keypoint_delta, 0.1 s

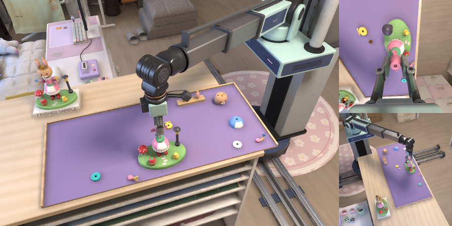R -61 671 600, 0 100 1, 21 1 -98, 26. Base. Camera 1669, -3 71 70, 100 4 0

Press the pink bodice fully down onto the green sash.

R500504500505501475495500525
